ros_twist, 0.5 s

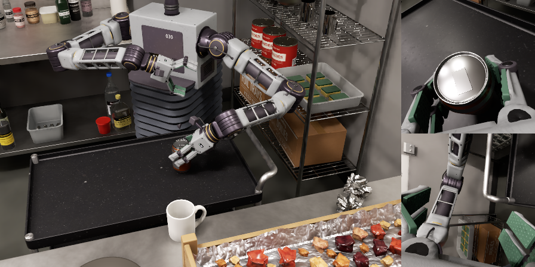R 306 259 187, -42 81 -41, 12 -40 -91, 112. L 542 345 25, 22 -73 -64, -96 -28 0, 65. Camera 1597 1049 951, -72 -42 -55, -49 87 -2

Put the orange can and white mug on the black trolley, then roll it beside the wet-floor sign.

right_twist: {linear: {x: -0.017, y: 0.057, z: -0.016}, angular: {x: 0.42, y: 0.08, z: 0.18}}
right_gripper: {position: 0.112}
left_twist: {linear: {x: 0.000, y: 0.000, z: -0.008}, angular: {x: 0.00, y: 0.00, z: 0.00}}
left_gripper: {position: 0.055}
